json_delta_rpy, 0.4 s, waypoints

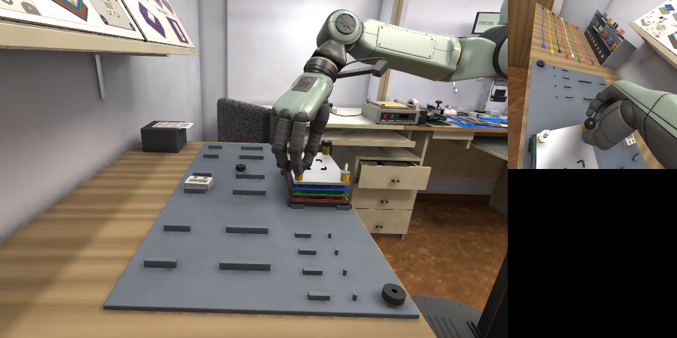R 560 184 98, 1 0 -100, 54 84 0, 27, tips 20 33 149, 31 79 150, 8 79 150, -14 48 80. Base. Camera 570 716 281, 14 -92 -36, -99 -16 3

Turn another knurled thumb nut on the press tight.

{"arm": {"rotation": {"roll": 0.0, "pitch": 0.1, "yaw": 27.7}, "grip": 0.18, "thumb": {"thumb_x": 0.0, "thumb_y": 5.0, "thumb_z": 0.0}, "index": {"index_x": 0.0, "index_y": -4.0, "index_z": 0.0}, "middle": {"middle_x": 1.0, "middle_y": -4.0, "middle_z": 0.0}, "ring": {"ring_x": 0.0, "ring_y": 0.0, "ring_z": 0.1}}}
